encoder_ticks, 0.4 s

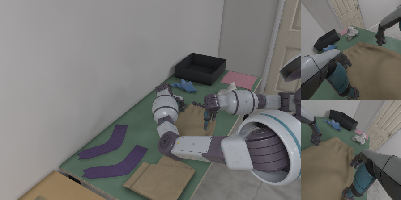R joints 79 32 -76 106 30 -112 120, 695 -106 891, 5 4 -100, 56 -83 0, 86, tips 21 5 153, 30 111 155, 6 112 154. L joints 75 15 -42 62 67 -73 -36, 867 12 898, -8 -4 -100, -46 89 0, 86, tips 21 -5 153, 30 -111 155, 6 -112 154. Torso joints 502. Base. Camera -357 835 1905, 76 -38 -52, -46 -89 -2
2943,2408,1187,3252,2392,779,3410,86,21,5,153,30,111,155,6,112,154,2897,2219,1572,2753,2814,1218,1642,86,21,-5,153,30,-111,155,6,-112,154,502,0,0,2048

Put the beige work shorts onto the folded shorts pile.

2931,2366,1197,3201,2381,751,3461,86,21,5,153,30,111,154,6,111,154,2906,2197,1570,2708,2808,1236,1628,87,21,-4,153,30,-111,155,6,-112,154,502,0,0,2048
